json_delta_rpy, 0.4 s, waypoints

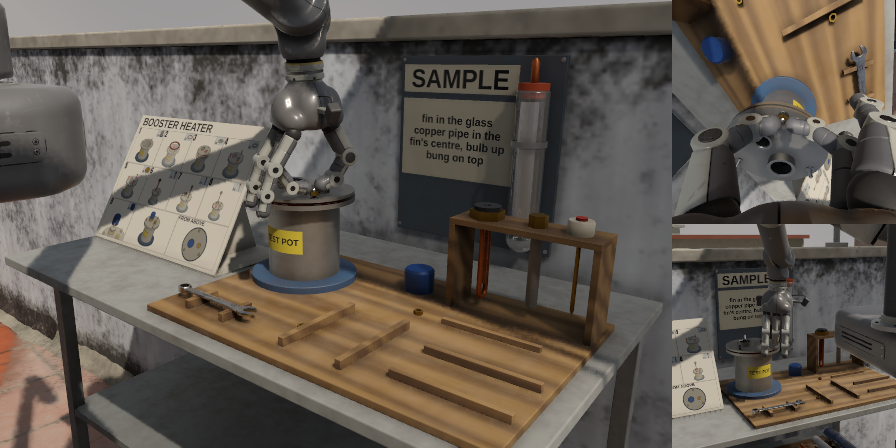R 606 157 184, 10 2 -100, -94 33 -9, 5, tips 0 -16 159, 30 94 176, 0 12 160, -30 95 176. Base. Camera -30 -565 385, 67 70 -26, 72 -69 0

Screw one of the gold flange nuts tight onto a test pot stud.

{"arm": {"position": {"x": -0.5, "y": -0.2, "z": -2.1}, "rotation": {"roll": 1.2, "pitch": 0.6, "yaw": -10.3}, "grip": 0.00, "thumb": {"thumb_x": 0.0, "thumb_y": 23.1, "thumb_z": -17.6}, "index": {"index_x": 0.0, "index_y": 0.8, "index_z": 0.2}, "middle": {"middle_x": 0.0, "middle_y": -33.3, "middle_z": -26.9}, "ring": {"ring_x": 0.0, "ring_y": -0.5, "ring_z": 0.3}}, "base": {"forward": 0.1, "left": 0.0, "turn_left": 0.0}}
